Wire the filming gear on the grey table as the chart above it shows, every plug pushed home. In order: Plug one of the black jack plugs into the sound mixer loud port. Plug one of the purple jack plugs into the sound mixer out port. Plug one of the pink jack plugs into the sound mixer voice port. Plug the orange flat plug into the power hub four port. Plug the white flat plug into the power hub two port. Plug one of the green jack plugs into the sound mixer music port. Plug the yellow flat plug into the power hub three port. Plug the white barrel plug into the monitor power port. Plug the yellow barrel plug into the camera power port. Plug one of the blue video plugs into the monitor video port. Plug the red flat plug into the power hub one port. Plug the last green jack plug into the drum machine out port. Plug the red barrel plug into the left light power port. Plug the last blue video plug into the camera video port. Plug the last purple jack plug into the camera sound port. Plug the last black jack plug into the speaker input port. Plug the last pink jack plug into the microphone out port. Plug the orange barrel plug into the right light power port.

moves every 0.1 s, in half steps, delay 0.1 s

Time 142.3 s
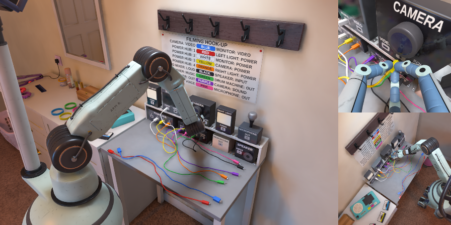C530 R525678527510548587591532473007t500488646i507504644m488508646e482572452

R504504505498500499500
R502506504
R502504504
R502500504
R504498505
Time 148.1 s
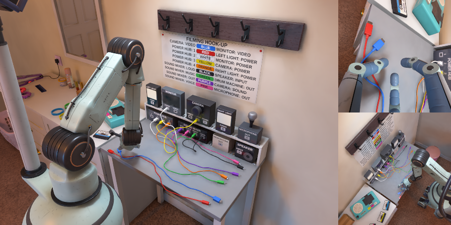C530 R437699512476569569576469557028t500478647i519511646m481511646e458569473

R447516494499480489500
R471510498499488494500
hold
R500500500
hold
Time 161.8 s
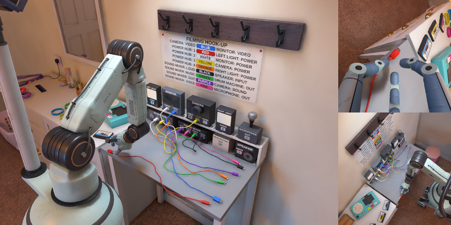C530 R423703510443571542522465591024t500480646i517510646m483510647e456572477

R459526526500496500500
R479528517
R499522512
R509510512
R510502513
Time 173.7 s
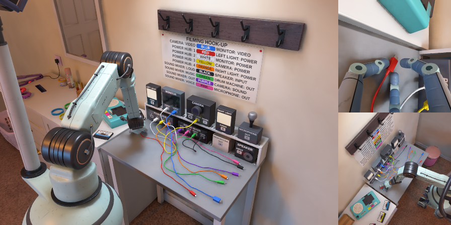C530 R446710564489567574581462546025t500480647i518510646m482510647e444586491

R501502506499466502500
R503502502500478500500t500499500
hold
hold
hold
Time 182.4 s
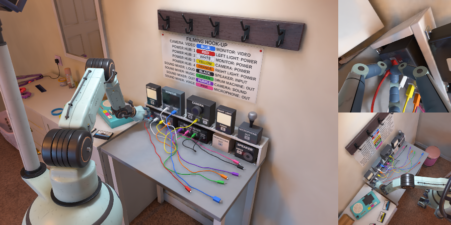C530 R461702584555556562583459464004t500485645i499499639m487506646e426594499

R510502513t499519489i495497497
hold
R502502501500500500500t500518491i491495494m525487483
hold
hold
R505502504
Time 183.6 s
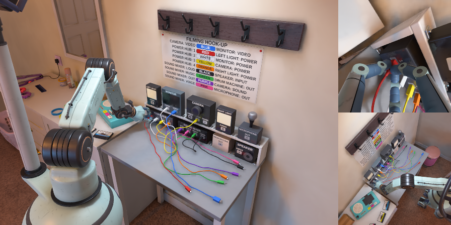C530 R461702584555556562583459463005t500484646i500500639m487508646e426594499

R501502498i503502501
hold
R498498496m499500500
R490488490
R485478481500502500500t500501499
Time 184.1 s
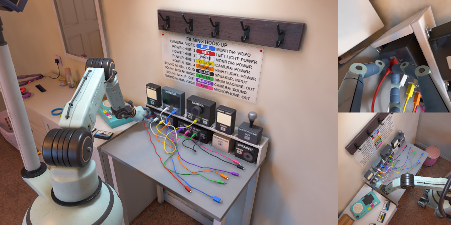C530 R461702584555556562583459463010t500481646i502502640m486509646e426594499

R484470462500506500500
R484464442499510502500t500501500i507504503m499500500
R489460423499518502500t500500501i510506505
R494462409499524502500i511506505m498500500
R499466403498526503500t500499501i508504504
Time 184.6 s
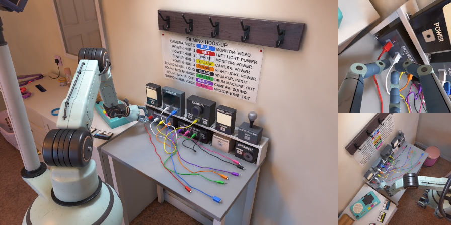C530 R457693568560557556580459455015t500482646i509506643m485509646e422582494

R505470402498526503500i505503502
R515474403496526502500
R525480403496524502500i502501501
R538486403499524502500
R547490407499522502500
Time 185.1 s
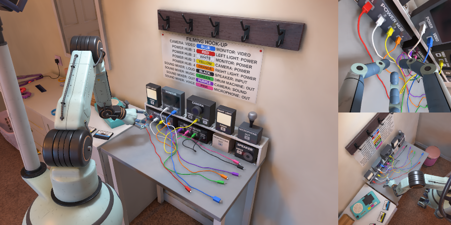C530 R460686543569559542570460441021t500481647i516509646m483509646e420568486

R553496409499520502500
R556500412499520502500
R558502413499520502500
R558500413499520502500
R558500413498518503500
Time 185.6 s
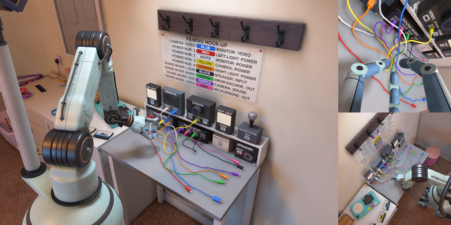C530 R476685515575561527557461428022t500481647i516509647m483509646e429563480

R558500413499518502500
R558500413499520502500
R556500415499520502500
R556500415499518502500
R558502413499518502500
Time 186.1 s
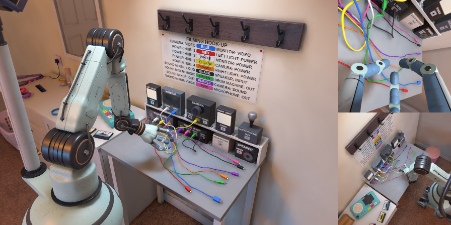C530 R492685491577563513545462419022t500481647i516509647m483509646e441560474

R556502415499518502500
R560504417499520502500
R565512424499522502500
R570520436500524503500
R577530451500526503500
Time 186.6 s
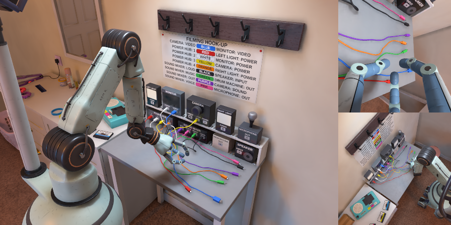C530 R510687468576564498530462412022t500481647i516509647m483509646e457560465

R578540465500526503500
R580548479500526503500
R577552489500526503500
R562544495500522503500
R547532498499516502500
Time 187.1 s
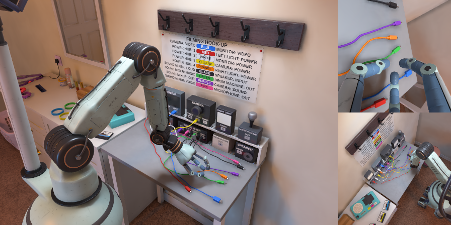C530 R531700460572567480509463407022t500481647i516509647m483509646e473571463

R524516498500510500500
hold
hold
hold
R504502501
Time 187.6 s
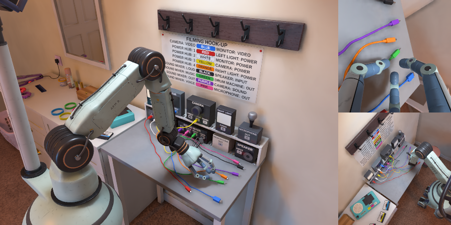C530 R535703460570567476503463407022t500481647i516509647m483509646e476576463

R523508493
R544516486
R548520484
R541522486498498499500
R523522493
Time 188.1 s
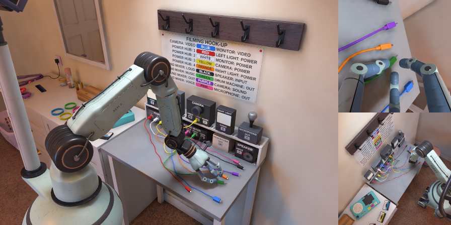C530 R543706458570567476503463407022t500481647i516509647m483509646e481579461

R508522496
R500514500
hold
hold
hold
R500504500t500505500i495498500m504498500
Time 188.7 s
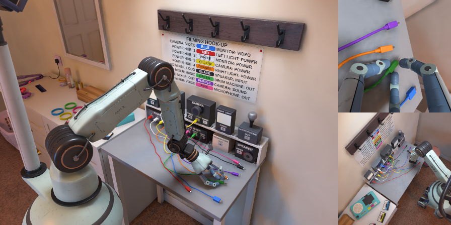C530 R546710457571566476503462407021t500481646i516509647m483509646e484584461

R500510500
Rt500504500i495497500m504498500
Rt500501501i496497500
Rt500501500i496497498m503496498
Rt500504498i492496495m508493495
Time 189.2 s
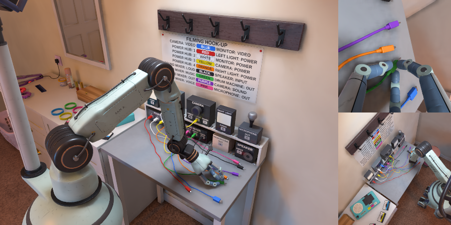C530 R546711457571566476503463407011t500488646i511506647m487509647e484585461

Rt500507496i490494493m511491493
hold
R501498498t500507497m511491494
R501492498i496498498
R500480500t500506497i498499499m508492495
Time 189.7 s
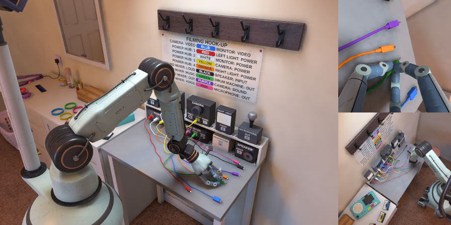C530 R546711457571566476503463407004t500488645i504502642m489508646e484585461

R500470500t500505498i501501501m506493496
R500470500
R500474500m506492496
R500484500t500506497
hold
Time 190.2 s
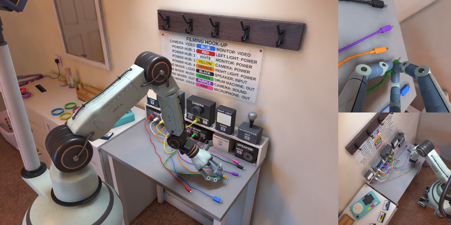C530 R546704457571567476504463407004t500488646i504503643m489508646e482579459

Rt500505498m503493497
R500500500t500503499i502501502m502494498
Rt500504498i502501501
R500496510500492500500
R498492522500482500500
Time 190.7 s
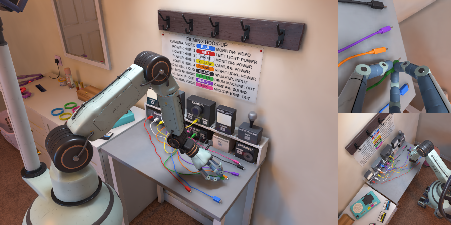C530 R546703457571567476504463407006t500487646i506503644m488507646e482578459

R498490529501474498500
R497488536501468496500
R498488539500466497500
R498492539500464497500
R496496538501464498500
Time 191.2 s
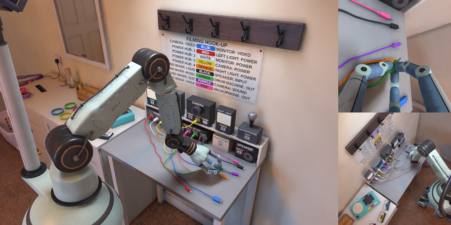C530 R546700467576565497529462412006t500488646i506504644m488507646e480575458

R496498538501464498500i499499500m505494497
R499498537502466497500t500504498i500499500m504495497
R499500537502466497500i499499500m505494497
R499500537501464498500t500506498i498499499m506493496
R498500539501464498500t500505498i499500500m505494497
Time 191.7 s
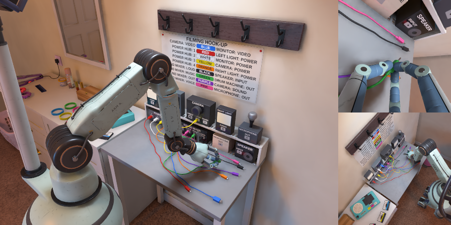C530 R545700478574563523555462426006t500488646i506503644m488507646e482575456

R498500539502466497500t500506497i498499499m506493496
R499502537504466498500t500507496i498499498m507492495
R501502538503464500500i497498497m509492494
R501502538503464500500t500508496i496498497m510491494
R501504541501464498500t500509496m510491494
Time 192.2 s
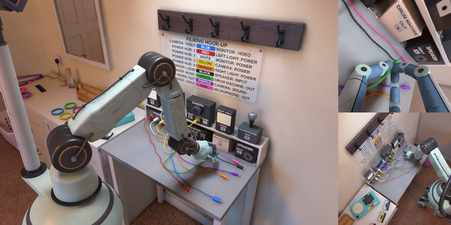C530 R544700490564561547576462447004t500488646i503502642m488508646e485577452

R505506542502466497500
R514508544503474500500
R523510546503484500500m509490494
R523510538t500506497i501500501m505492496
R519506525500498500500
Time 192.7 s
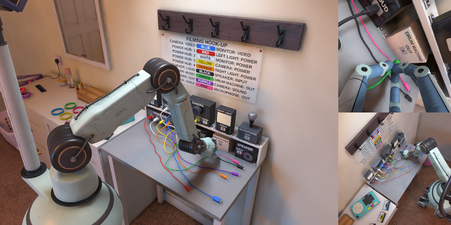C530 R547702502552559561585461465003t500488646i503502642m489508646e489582451

R509502512
R503500502t500504498i502501501m504494497
Ri503501501m503495498
hold
hold
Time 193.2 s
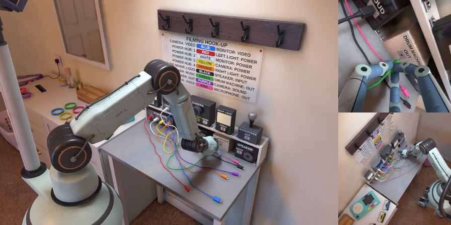C530 R549703504552560562586462466006t500488646i505503643m488508646e489584452

R502498504494498501500
R505498506490496500500
R505498506489496501500
R504498508489496501500
R505500506
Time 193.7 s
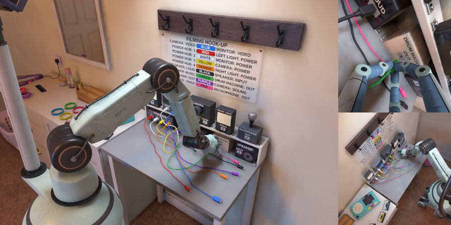C530 R550702506550564559587460470006t500488646i506503643m488508646e488583453

R506504505
R506504502
R504504501
R503500502
R504498505
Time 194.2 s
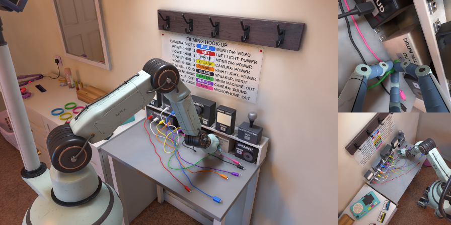C530 R551703507549565558587459472006t500488646i506503643m488508646e488583453

R502498507
R504500508i499500500m504494497
Rt500505497i498499499m506494496
Rt500506497i497499499m507493496
Rt500507496i496498498m508493495
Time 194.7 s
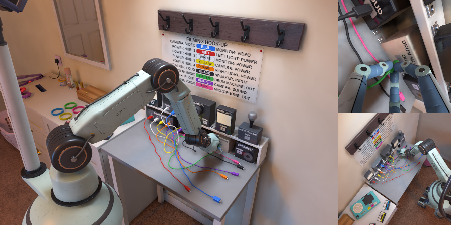C530 R552703508549565558587459472006t500488646i506503643m487507646e488584454

Rt500508497i496498498m509492495
Rt500511495i494496496m513491492
R503498502t500515492i489493492m519487488
R503496502t500516491i489493492m519487487
R505496504m518486487
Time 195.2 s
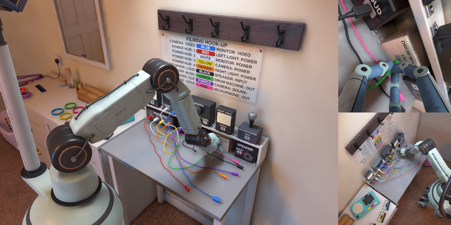C530 R552702508549565558587459472002t500488646i502501641m489507646e488583454

R507500508i491495494
R508502509
R508502509
R510502510i493496495
R510502513
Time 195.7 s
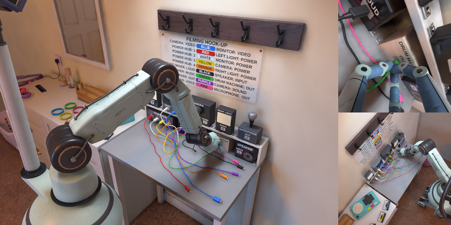C530 R553702508549565558587460472001t500488646i501500640m488507646e488583454

R512502514
R511502511
R510500510
hold
Ri494497496
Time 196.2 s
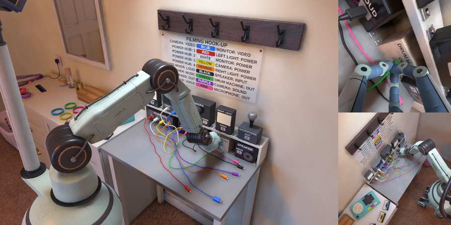C530 R553702509549566558587460472001t500488646i501500640m488506646e488584454

hold
R508500509t500513493i496498498m514490491
R505500504t500504498i499499499m505496497
R501500498t500499500i501500500m499500500
R500500497t500497500i503501500m497501500
Rt500497500i504502501m497502500
hold
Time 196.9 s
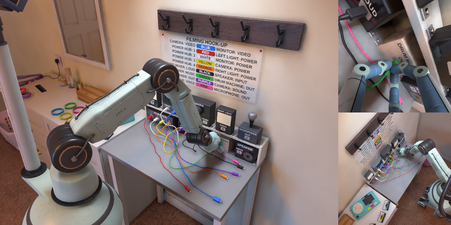C530 R553702509549565558587459472005t500485646i501500640m486507646e488584454

R497498498m499500500
R492490491t500499500i505503502
R485482483t500499500i508505504m500501500
R475478473500510500500t500499500i509506504
R466480466500520500500i507505504m500501501
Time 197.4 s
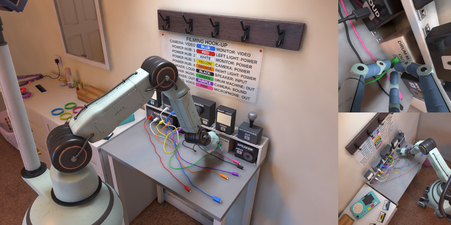C530 R551699506550565557587459471014t500483646i509505643m484508646e487581453

R461490465500528500500t500499500i505503502
R463498469499536502500
R465504470499538502500i502501501
R463504469500538500500
R463504469500538500500
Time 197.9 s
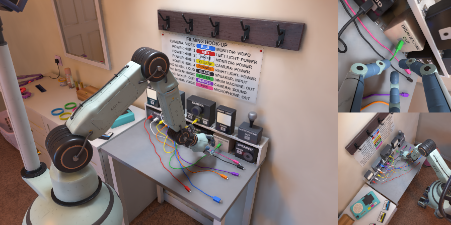C530 R541698496564565540574460446020t500482646i515509646m484509647e480574457

R463504469500538500500
R463504469502538501500
R465502470500538503500
R465502470499538502500
R465502470500540500500
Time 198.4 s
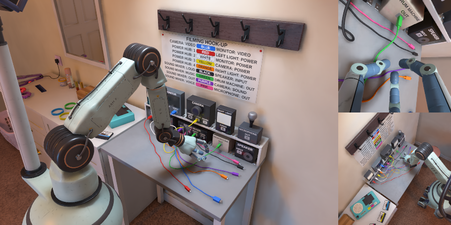C530 R531699487573566515551461423020t500482646i516509647m484509647e473572464

R466504469500540500500
R466504469500538500500
R466502469500538500500
R466502469500540500500
R465504470500540500500
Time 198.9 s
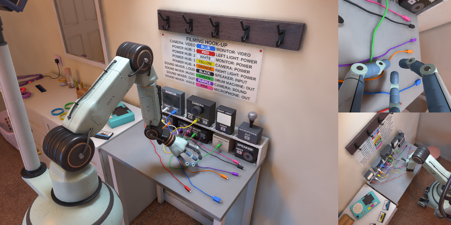C530 R522699477574566489520462410020t500482646i516509647m484509647e466573471

R465504470500538500500
R466504469502538501500
R467504467500538503500
R467504467499538502500
R466506469500538500500
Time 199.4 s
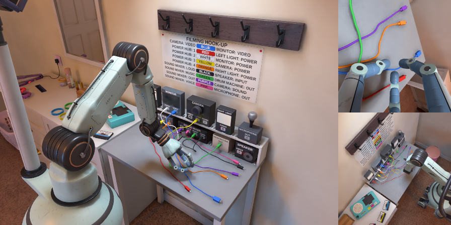C530 R512700468565567464487463408020t500482646i516509647m484509647e462573475

R466506469500540500500
R469506468500538500500
R475506473500532500500
R480504480500524500500
R489502489500514500500
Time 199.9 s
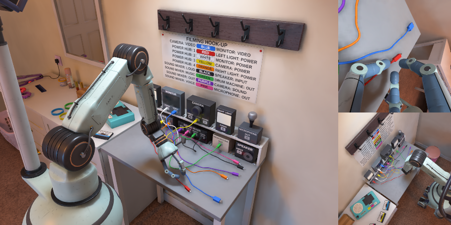C530 R504702460551567446459463416020t500482646i516509647m484509647e461575476

hold
hold
hold
R516508482500504500500
R531518463500508500500
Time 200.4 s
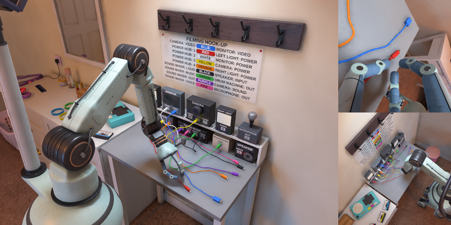C530 R502702458547567443454463419020t500482646i516509647m484509647e462576476

R536524460499508502500
R530524468500508500500
R516526479
R505522494
R500514500
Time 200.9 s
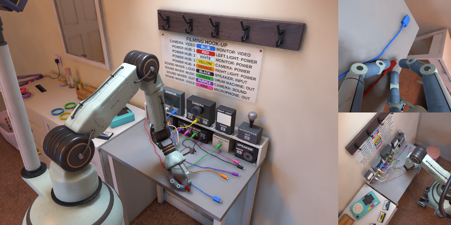C530 R509709449543567439449463423020t500482646i516509647m484509647e470581473

R500504500
hold
hold
R500506500t500504501i495497500m505497500
R498510499
Rt500504501i495497500m505497500
